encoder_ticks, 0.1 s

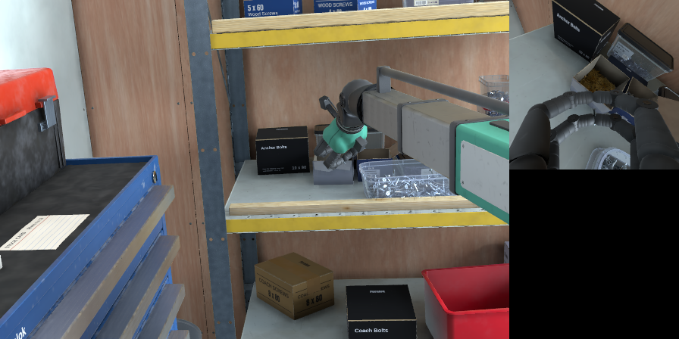R joints 77 171 165 -2 -41 66, 276 -974 76, 15 -74 -66, -81 -47 35, 0, tips 18 -7 130, 18 6 130, -18 7 131, -18 -7 131. Torso joints 532. Camera 375 547 478, 6 -96 -27, -100 -4 -7
2919,171,165,2020,1578,2798,0,18,-7,130,18,6,130,-18,7,131,-18,-7,131,532

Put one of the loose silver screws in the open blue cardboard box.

2926,171,165,1893,1621,2959,0,18,-6,129,18,4,129,-18,4,129,-18,-4,129,532
